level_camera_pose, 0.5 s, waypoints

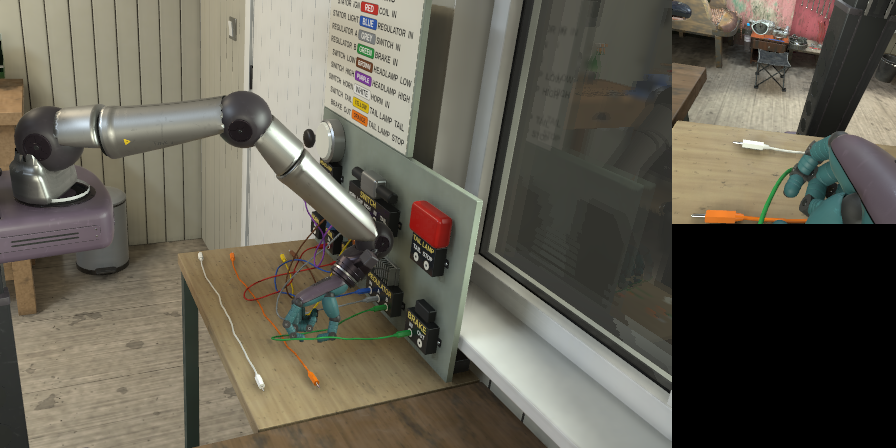R 3 696 1051, 0 90 -44, -99 -5 -10, 10, tips 17 29 107, 18 65 108, 6 44 74, -10 40 66, -21 39 60. Base. Camera 742, 3 39 92, 100 -7 0
R501674513500590456401495490010t500500500i500500500m500500500r500500500l500500500 B500500500

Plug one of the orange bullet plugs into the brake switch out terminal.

R501677512499590456401494490011m500499499
